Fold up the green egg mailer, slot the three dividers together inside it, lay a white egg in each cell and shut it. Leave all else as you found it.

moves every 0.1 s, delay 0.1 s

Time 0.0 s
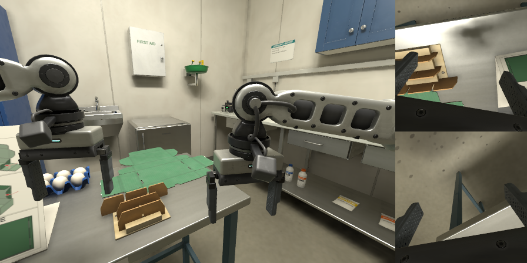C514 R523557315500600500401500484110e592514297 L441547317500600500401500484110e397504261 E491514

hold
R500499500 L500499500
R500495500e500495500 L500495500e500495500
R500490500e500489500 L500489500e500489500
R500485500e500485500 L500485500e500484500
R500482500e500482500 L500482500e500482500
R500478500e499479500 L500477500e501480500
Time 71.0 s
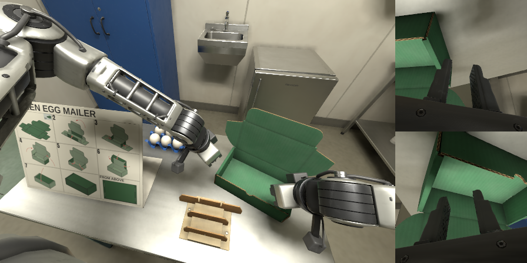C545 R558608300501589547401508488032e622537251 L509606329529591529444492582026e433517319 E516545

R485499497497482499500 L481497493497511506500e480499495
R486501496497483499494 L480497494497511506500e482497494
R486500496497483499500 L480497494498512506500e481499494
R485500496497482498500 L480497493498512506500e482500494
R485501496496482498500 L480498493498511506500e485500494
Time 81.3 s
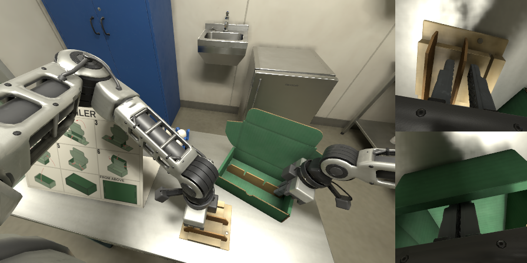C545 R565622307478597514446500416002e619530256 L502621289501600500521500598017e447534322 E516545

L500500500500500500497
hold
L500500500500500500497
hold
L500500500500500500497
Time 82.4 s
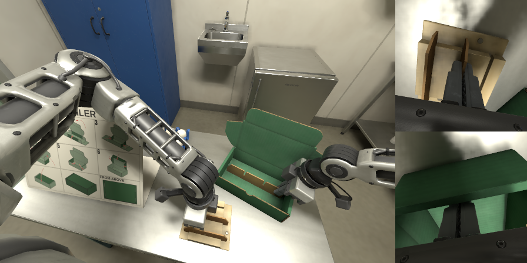C545 R565622307478597514446500416002e619530256 L502621289501600500521500598002e446533322 E516545

L500481500500500500506
L500471500
L501466501500499500500
L503468502500497500500
L507475505500493500500
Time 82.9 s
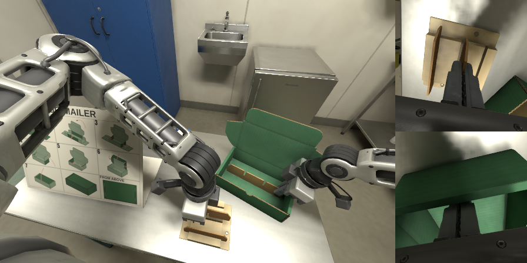C545 R565622307478597514446500416002e619530256 L502610289501600500520500598002e444526322 E516545

L513486510500488500500e505489500
L517495513500484500500
L519500514500482500500
L519501514500482500500
L520500515500482500500
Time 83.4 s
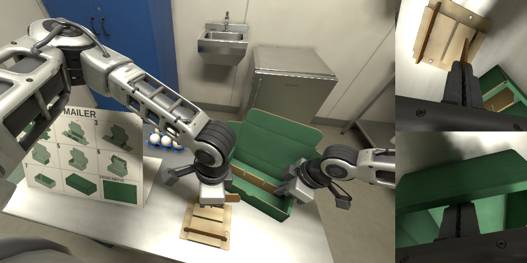C545 R565623307478597514446500416002e619530256 L509603294501600500497500600002e447522322 E516545

L520500515500482500500
L519501514500483500500
L519500514500482499500
L519500515500482499500
L519500515500482500500
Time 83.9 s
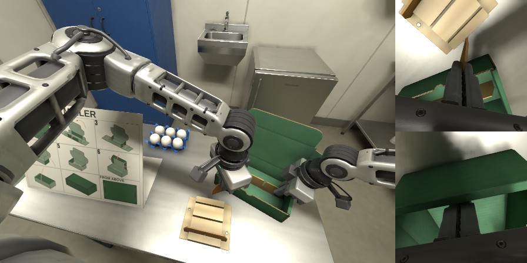C545 R565623307478597514446500416002e619530256 L521603303501600500459500591002e456525322 E516545

L519500514500482500500e516501498
L519500514500482500500e515501498
Re500502499 L519500515500483500500e515501497
R500501500 L519501515500483499500
L519501514501482499500
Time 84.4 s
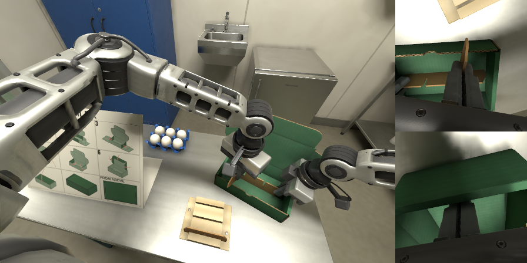C545 R565623307478597514446500416002e619530256 L531603311500600500434500575002e463526321 E516545

L518501513500483500500
L513507510500488500500
L508512506500493500500
L504509503
hold
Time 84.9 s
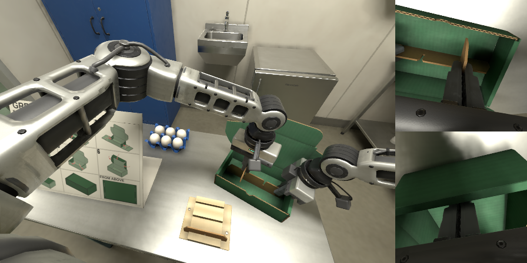C545 R565622307478597514446500416002e619530255 L539606317500600500416500555002e470530319 E516545

hold
hold
L498504500
L497509499
L498512499
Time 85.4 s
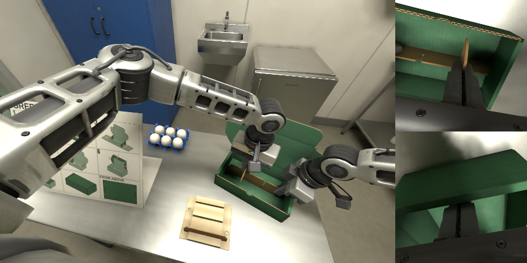C545 R565622307478597514446500416002e619530255 L539608317501600500416500555002e470530319 E516545

L499512500
L500512500
L501512500
L501513500
L500513500
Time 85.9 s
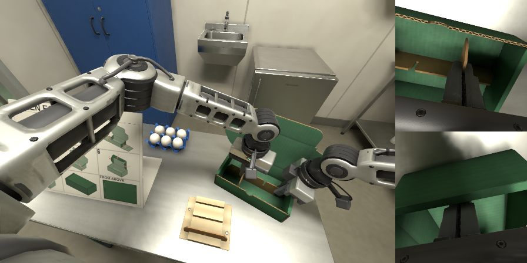C545 R565622307478597514446500416002e619530255 L539614317501600500416500555002e470534318 E516545

L500512500
L500512500e504504498
L500512500
L500510500
hold
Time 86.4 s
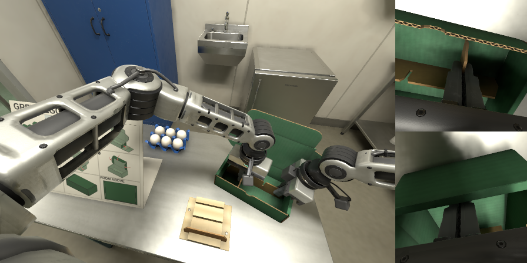C545 R565623307478597514446500416002e619531256 L538623317500600500416500555002e472539317 E516545

hold
L500500500
hold
R500500500500500500518 L500500500500500500518
hold
hold
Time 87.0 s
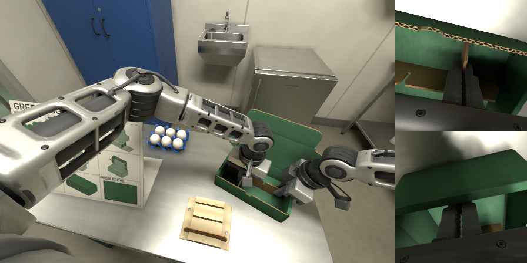C545 R565623307478597514446500416020e619531256 L538623317501600500416500555020e472539317 E516545

R500500500
R500498500 L500498500
R500489500 L500490500
R500477500 L500480500
R499468500 L500473500
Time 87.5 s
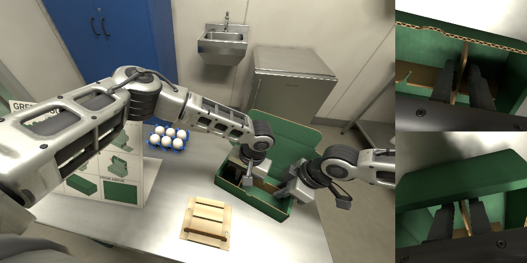C545 R565621306478597514446500416020e620530255 L538621316501600500416500555020e471538318 E516545

R497465498 L498469500500500500510
R485472492499497498500 L490471500
R472482485498494496500 L481475500
R461491479497492495500 L468483501500500500500
R455497476498492494506e477492532 L459490501501500499500e460485507
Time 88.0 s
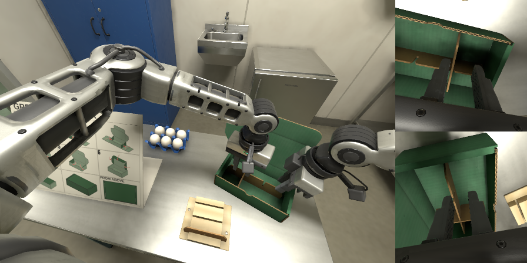C545 R559606303480597512450500414020e620523254 L534606317501600500416500555030e465530320 E516545

R453501474498491494500e470493537 L454494500e457485504
R454502474497491494500 L453494500e455489500
R454503474497491494500 L453493500500500500500e455490497
R454505474497491494500 L453494500501500500500e453492494
R454506475497491495500 L453494501
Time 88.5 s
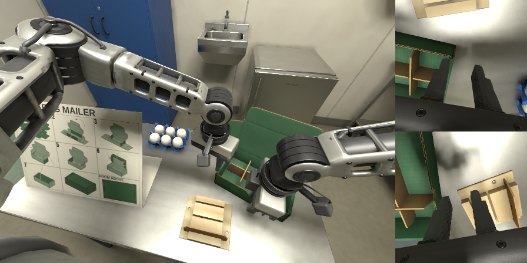C545 R531605287492600504467501406026e597519278 L507599317502600502416501555030e435520320 E516545

R456508475497491495500 L454495500
R464506480498493496500 L463495500500500500500
R474505486499495497500 L474496500
R487502492 L487498500
hold
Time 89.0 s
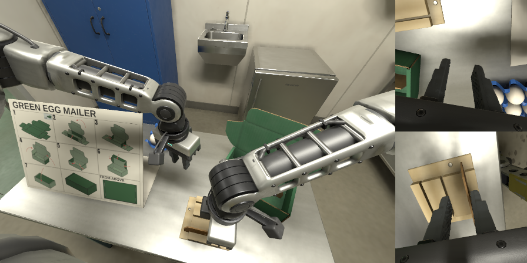C545 R513608277500600500479500402026e578524288 L488597317503600503416501555030e418520315 E516545

hold
R500501501
hold
R500501500
R500504500
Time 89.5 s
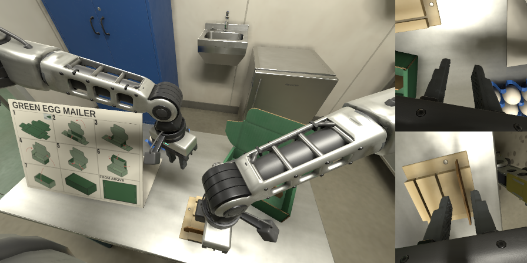C545 R512609277500600500479500402026e576524289 L487597317503600503416501555030e417520314 E516545

R500510500
R500516500
R500519499
R500520499
R500518500
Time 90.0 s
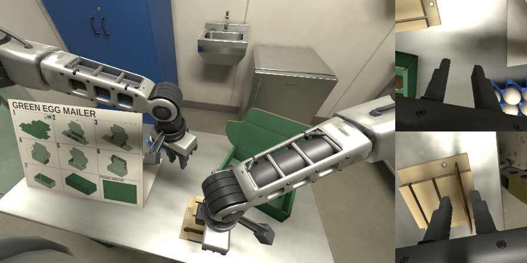C545 R512616276500600500479500402026e575530289 L487597317502600503416501555030e417520314 E516545

R501512500
R500505500
hold
R500500500
R500500500500500500497
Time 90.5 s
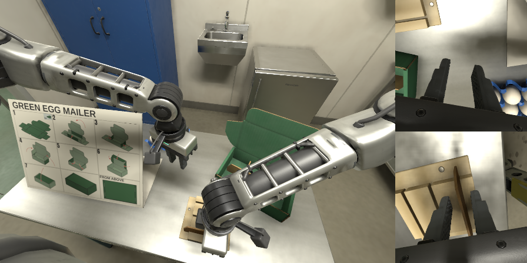C545 R512621276500600500479500402026e575532289 L487597317502600503416501555030e417520314 E516545

hold
R500500500500500500497
hold
R500500500500500500497
hold
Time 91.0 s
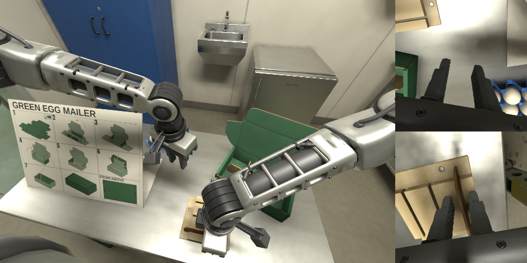C545 R512621276500600500479500402021e575532289 L487597317503600503416501555030e417520314 E516545

R500500500500500500497
hold
R500500500500500500497
hold
R500500500500500500497
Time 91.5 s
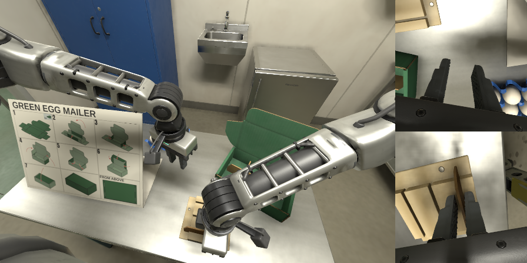C545 R512621276500600500479500402012e575532289 L487597317502600503416501555030e417520314 E516545

hold
R500500500500500500497
hold
R500498500
R500490500
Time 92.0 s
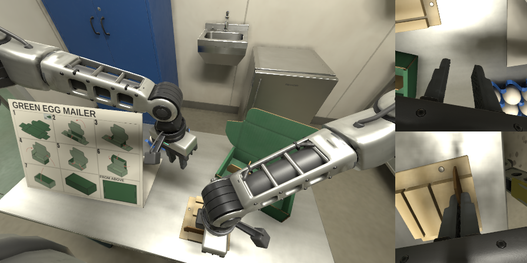C545 R512621276500600500479500402002e575532289 L487597317502600503416501555030e417520314 E516545

R500481500
R501471501e503478499 Le500499500
R501465501
R502468502500503500500
R505476504499508500500
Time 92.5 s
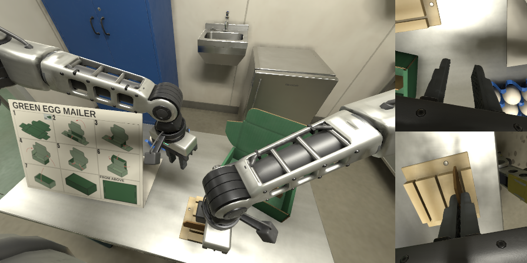C545 R512607277499600500479500402002e578522288 L487597317502600503416501555030e417520315 E516545

R509487507499513500500
R512496509500516499500
R514500510500518499500
R514500511500518500500
R513500510500518500500
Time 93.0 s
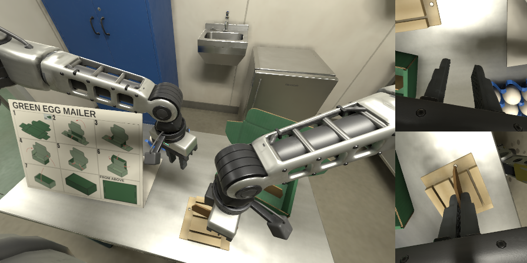C545 R517602281500600500455500410002e584520286 L487597317503600503416501555030e417520314 E516545

R513501510500518500500
R513501510500518500500e511498494
R513500510500518500500
R514500511500519500500
R514501511500519500500
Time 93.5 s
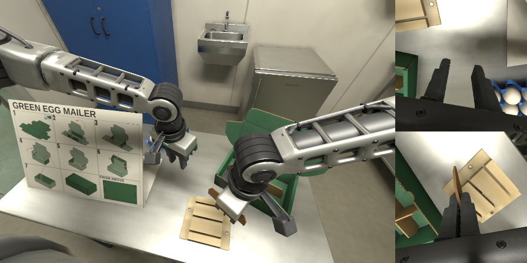C545 R525602287500600499425499434002e593520281 L487597317503600503416501555030e417520315 E516545

R514501510500518499500
R513500510500518499500
R513500511500518500500
R514500510500518500500
R513500510500518500500
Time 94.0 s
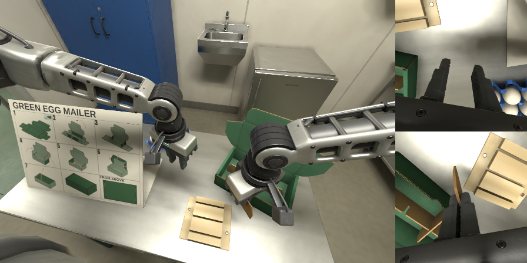C545 R532602292500600499408500461002e597520278 L487597317503600503416501555030e417520315 E516545

R513500510500518500500e507496494
R513500510500518500500e507496494
R514500511501518500500
R514501511500518500500
R513501510500518500500
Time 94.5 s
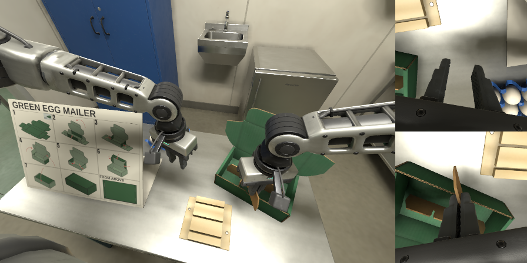C545 R540602299500600500400500499002e603520274 L487597317503600503416501555030e417520314 E516545

R513500510500518499500
R513500510500518499500
R513500510500518500500
R514500510500518500500
R513501510500518500500
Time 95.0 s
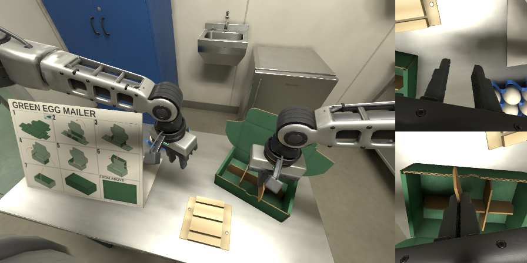C545 R547602304500600499405500530002e606521272 L487597317503600503416501555030e417520314 E516545

R512502510501517500500
R509507508501513500500e501500499
R506511504500507500500e498503502
R502508502500503500500
hold
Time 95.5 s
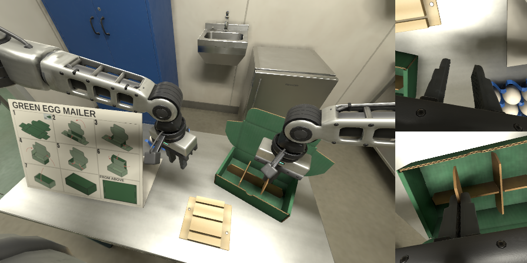C545 R553606308500600500416500555002e607522271 L487597317503600503416501555030e417520314 E516545

hold
hold
R502505499500499500500
R503510499
R502512500500499500500
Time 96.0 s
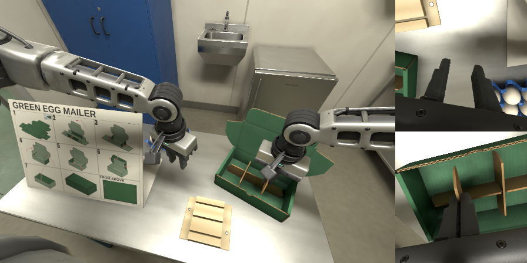C545 R553608308500600500416500554002e607524270 L487597317502600503416501555030e417520315 E516545

R500512500
R500512500
R500512500
R500512500
R500513500
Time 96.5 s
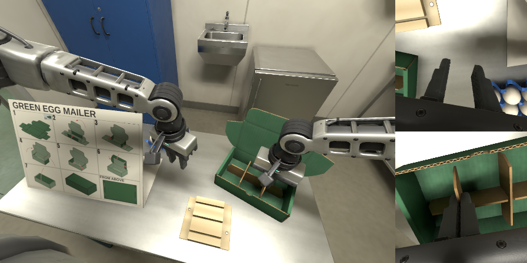C545 R553615308500600500416500554002e607528272 L487597317502600503416501555030e417520315 E516545

R500513500
R500512500
R500510500
R500509500
R500506500
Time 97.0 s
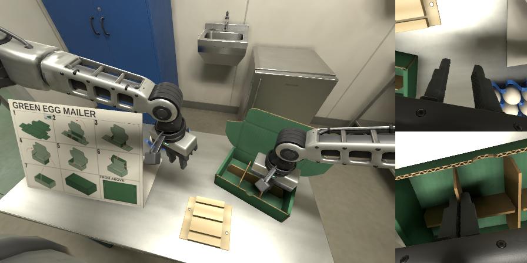C545 R553621308500600500416500554002e606531272 L487597317503600503416501555030e417520315 E516545

hold
hold
R500501500500500500518 L502495501501499500500
R500499500 L505488501501497500500
R500489500e501490500 L507481501501496499500
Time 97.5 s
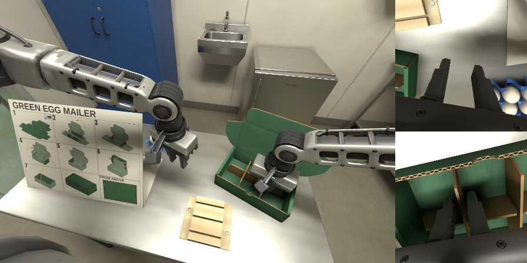C545 R553622308500600500416500554020e606532272 L488595317502600504415500553030e418519315 E516545

R501476500 L509476501502495499500e505486500
R502466499500499500500 L510474501502494499500
R504460498500498500510 L511474500502494499500
R507456497501497499500 L510475501501495499500
R509453496502495499500 L510474501501495500500
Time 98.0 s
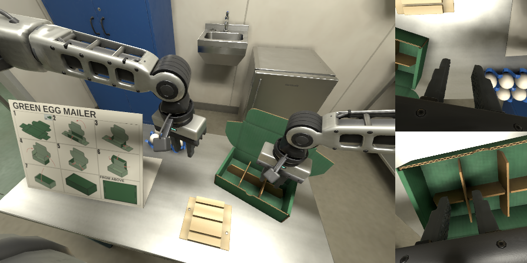C545 R555606307500600501414500552030e608523270 L493583317504600507411500545030e420513315 E516545

R512451494503493499500 L510474501502494500500
R516451492503492498500 L510474501502494499500
R517450491503492498500e513476473 L510474501502495499500e507484497
R517450492503492498500e512477471 L510475501502495499500
R518450492504491498500e511482471 L510474501501494499500
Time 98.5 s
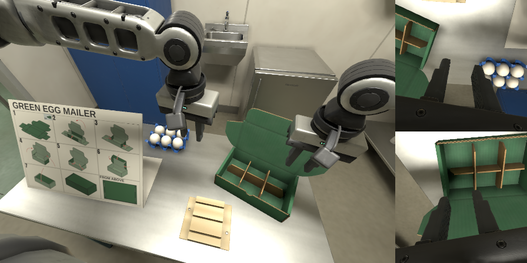C545 R564575303502600508408499538030e617507254 L499566318504599512406500534030e425503314 E516545

R518452492504491498500e510486472 L510475501501494499500
R514461493502493498500 L508480501502496499500
R510472495501495499500 L505486501501497500500
R505486499 L503493501
R501496500
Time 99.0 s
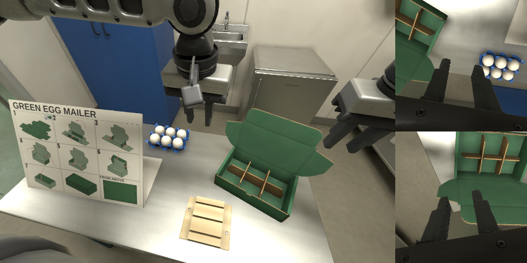C545 R570557300503599513404500527030e621503243 L503557318504599513404500527030e428499313 E516545

hold
hold
B500500499
B498500491
B494500477
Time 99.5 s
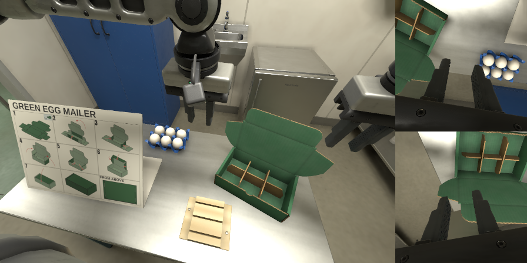C545 R570557300504599513404500527030e621503243 L503557318504599513404500527030e428499313 E516545

R501500499 B489500461
B485501448
R501500498 L501499499 B483501439
B482501433
L501500500 B481501432
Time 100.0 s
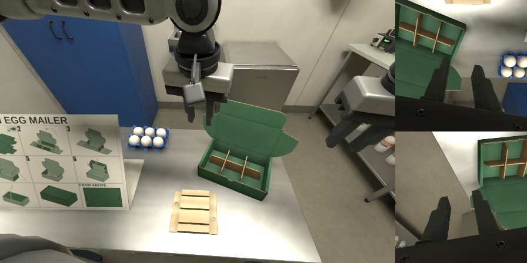C545 R570557300504599513404500527030e621503243 L503557319504599513404500527030e429499313 E516545

B482501435
B484501443
B487501454
B491500468
L499500500 B496500483
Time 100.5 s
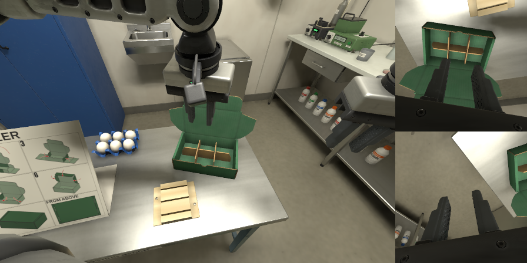C545 R570557300503599513404500527030e621503243 L503557319504599513404500527030e429499313 E516545

R499500502 L498500501 B494500496
B482500502
L499500499 B468500504
B462500503
B466500502
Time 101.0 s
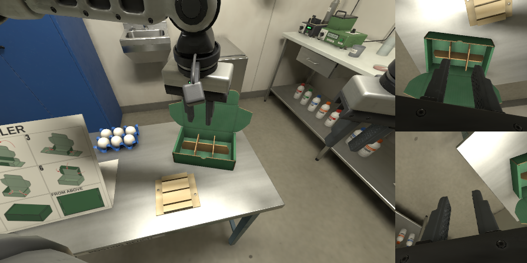C545 R570556300504599513404500527030e621503244 L503557319504599513404500527030e428499313 E516545

B480500501
R501502503500500500500 B500500502
L501501503500500500500 B521500505
B536500509
B543500511
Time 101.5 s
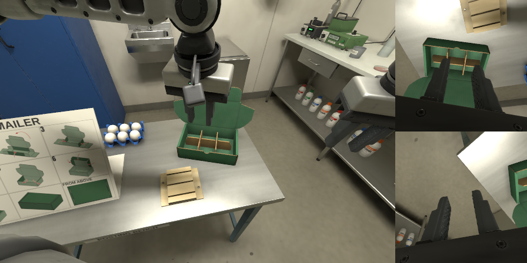C545 R570557300504599513404500527030e621503244 L503557319504599514404500527030e428499313 E516545

B540500510
B528501507
hold
hold
hold
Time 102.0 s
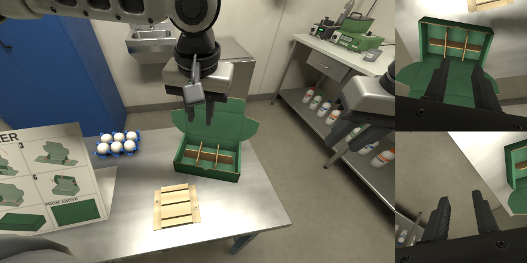C545 R570557300504599513404500527030e621503243 L503557318504599513404500527030e428499312 E516545

hold
L500501502
hold
hold
hold
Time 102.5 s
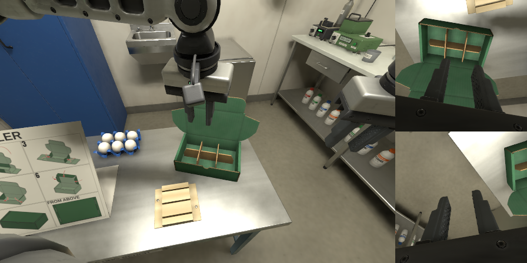C545 R570557300504599513404500527030e621503244 L503557319504599514404500527030e428499313 E516545

hold
R499504500 L492500505499503501500
R497508499 L482500510497507501500
R495512499499499500500 L472500516495512502500
R495515500 L466499521494515503500
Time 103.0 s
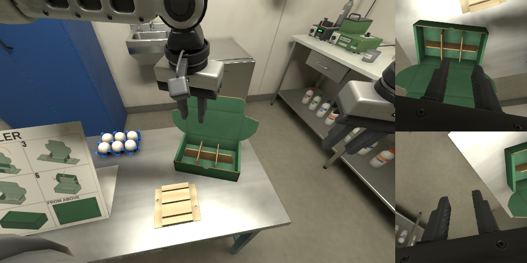C545 R569559300504599513404500527030e621504244 L497557322504599510406500535030e424501312 E516545

R495516500499499500500 L463499523493515503500
R494516499498499501500 L462500523493516503500
R494517499 L462500523494516503500e481508492
R495517500499499500500 L463502522494516503500e485506493
R495516500499499500500 L464505521494516503500e488508495
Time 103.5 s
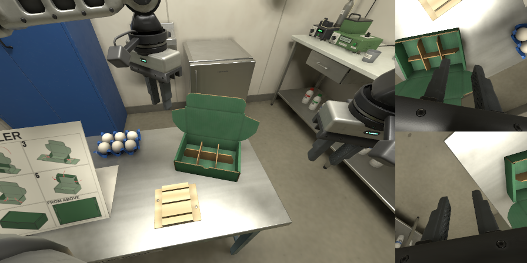C545 R566569299503599510403500525030e620507248 L475557335499600496422502563030e410508308 E516545

R494516500499499500500 L464509521494515503517e491509497
R494517499499499500500 L465514521494514503500e493510498
R495517499499499501500 L466519521494514503500e496510500
R495516499 L468524520495514503500
R495516500499499500500 L469527519495514503500
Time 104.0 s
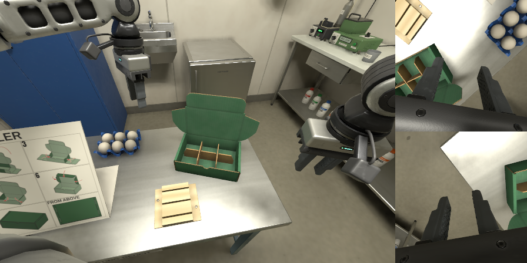C545 R563578299502600508403500523030e619510252 L457564346493599486440507580047e406513307 E516545

R494517499498499500500 L469531518495513503500
R494517499 L470535518495513503500
R495516500499499501500 L471537518496513502500
R495516500 L471536518496513502500
R494516499499499500500e495503508 L470536518495513502500e508512508
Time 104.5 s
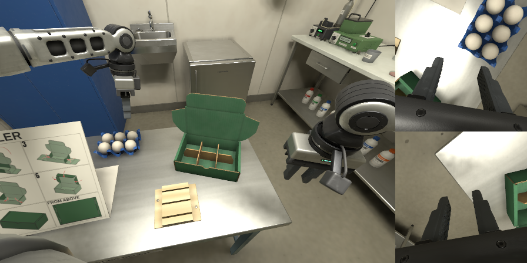C545 R560588299501600506402500522030e617514257 L439585357483596479463514592047e408522310 E516545

R494517499499499500500 L471537518495513502500e513512509
R495516500499499500500 L471536518496512503500
R495516499 L472535517496512503500
R496513499499500501500 L477529514496510502500
R497509500 L484520510498507501500
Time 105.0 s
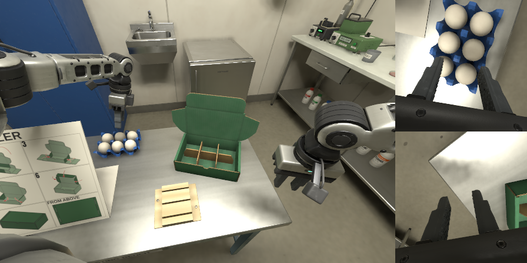C545 R557596298501600504402500520030e615517261 L423604366474593474483522596047e416531314 E516545

R498504500500499500500 L492510506500504500500
L498503502500502500500
R500500499 L500500500
hold
hold
hold
